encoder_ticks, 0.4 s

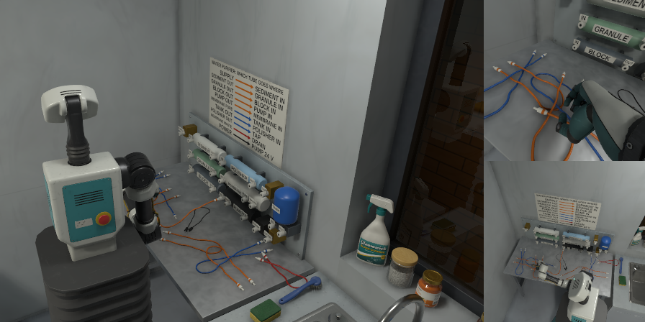R joints 11 8 93 -23 -73 85, 519 -360 876, 41 12 -90, 27 -96 -1, 6, tips 18 32 106, 18 62 108, 6 44 74, -10 40 66, -21 39 59. Torso joints 397. Base. Camera -1266 177 1970, 77 -46 -44, -49 -87 5
2178,2141,3109,1791,1219,3011,6,18,32,106,18,62,108,6,44,74,-10,40,66,-21,39,59,397,0,0,2048

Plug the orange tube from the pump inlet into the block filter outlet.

2174,2142,3105,1794,1230,3005,6,18,32,106,18,62,108,6,44,74,-10,40,66,-21,39,59,397,0,0,2048
